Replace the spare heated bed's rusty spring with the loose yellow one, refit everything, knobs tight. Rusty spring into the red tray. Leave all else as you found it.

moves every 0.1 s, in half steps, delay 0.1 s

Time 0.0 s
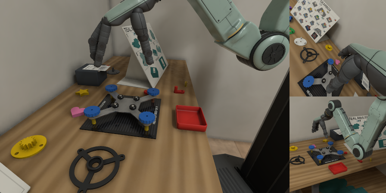C529 R492526350500600500402500481115t519487648i527625649m505626650r484626645e590520364

hold
R504502505500502500500
R508506516500504500500
R518512530500508500500
R528518547500512500500
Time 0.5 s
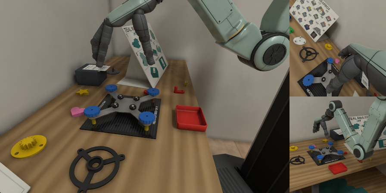C529 R493527352500600500401500484115t519487648i527625649m505626650r484626645e591520364

R536526563500516500500
R545530574500520500500
R551532580500522500500
R552534582501524498500
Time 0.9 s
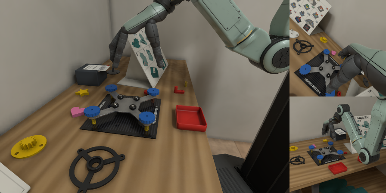C529 R502532367500600499400500497115t519487648i527625649m505626650r484626645e601523367

R552536582501524498500
R552536579503522500500
R548532571503520500500
R543526560501518498500
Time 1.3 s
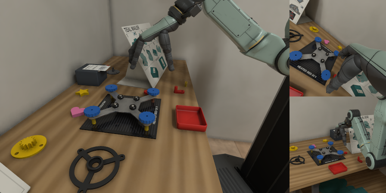C529 R513540384500600500401500514115t519487648i527625649m505626650r484626645e615525367

R534520546501514498500
R522514531503510500500
R511508515
R504502505500502500500
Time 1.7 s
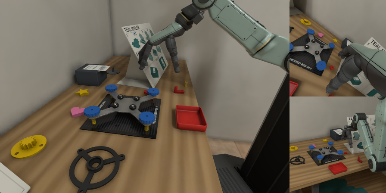C529 R520544393500600500403500524115t519487648i527625649m505626650r484626645e623525365

hold
hold
hold
Ri501500500r500497500
Ri502500500m501500500r500471500
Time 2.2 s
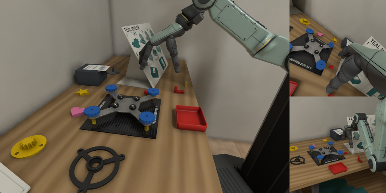C529 R520544394500600500403500524115t519487648i527625649m505626650r484626645e623525365

Ri503500500m502500500r501436480
Rm503500500r502431450
Rr503454442
Rr502484458
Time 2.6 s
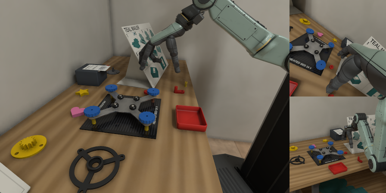C529 R520544394500600500403500524115t519487648i530625649m508626650r485554612e623525365

Rr501497483
Rr500499492
R500500500500502500500t500502501i500495501m500498500r500501495
R497502498500510500500t500505501i500492501m500494500
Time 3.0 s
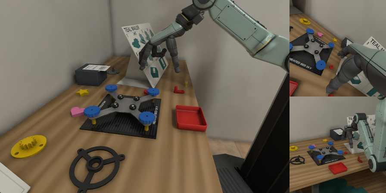C529 R520544394500600500403500524115t519487647i530625649m508626650r487547582e623525365

R497506493500518500500t500509501i500490500m500491500
R495510489500532500500t500511501i500490500m500490500
R493510485500546500500t500510501i500490500m500489500
R491512481502554501500t500506500i500490500m500489500
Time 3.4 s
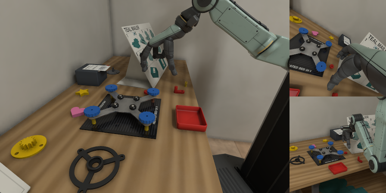C529 R519546392500600499409500542098t520496649i530612650m508615650r487549580e624525365

R489514480503556500500t500504499i500489500m500489500
R488514479500560500500t500502498i501489500m500489500
R488516479500564500500t500506499i501495500m500489500
R489516477500566500500t500509500i500495500m500495500
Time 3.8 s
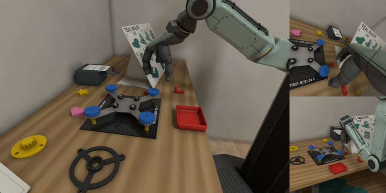C529 R517549388500600500437500578078t520503649i531598650m508601650r487549580e620525366

R489516477498566499500t500510500i500497500m500495500
R489516480498560499500t500505500i500499500m500499500
R490516483500550500500t500508500i500495500m500494499r500500499
R494514488500536500500t499500500i500499500m500499500r500499500
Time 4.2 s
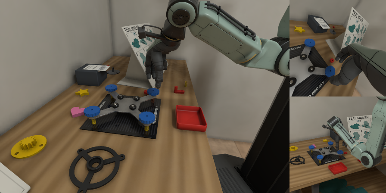C529 R515552383499600500479500598064t520513649i531596650m508596650r487549580e608524364

R497510493498522499500t500503500
R500506497498510499500t500506500i500498500m500498500r500499500
Rt500503500i500501500m500501500r500501500
Rr500501500
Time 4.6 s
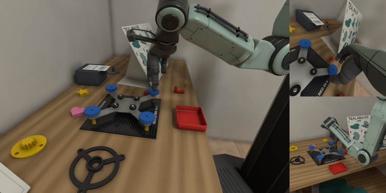C529 R514554382500600500494500600058t520516649i531594650m508594650r487548580e602523363

hold
hold
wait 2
R500506500500508500500t500502500i500498500m500498500
R499512502501514498500t500503500m500499500
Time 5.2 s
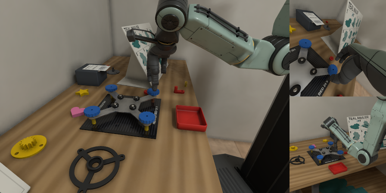C529 R514555382500600500495500600058t519518649i531595650m508595650r487549580e602523363

R499518502501518498500t501515498i499493499m500493499r500500498
R502522501500518500500t500502500i500498500m500498500r500499500
R502524501t500508499i500495499m500495499r500500499
R500522500500504500500t499494501i500502501m500501501r500500501
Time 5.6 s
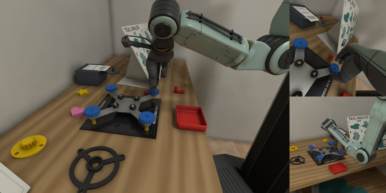C529 R514558382500600500507500600044t520527648i530590650m508590649r487549579e599522363

R500518500
R500512500t500494501
R500508500t500497500m500501500
Rt500499500
